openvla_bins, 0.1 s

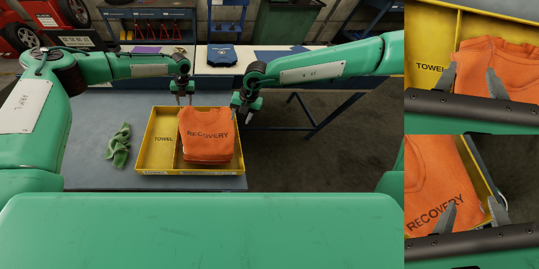R 170 -71 605, -1 56 83, 94 30 -19, 56. L -94 -172 725, -1 56 83, 100 1 1, 52. Base. Head 0 56. Camera 1496, 0 -56 -83

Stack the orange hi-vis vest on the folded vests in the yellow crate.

128 128 128 128 128 128 130 128 131 133 128 128 128 120 128 128 128 128 128
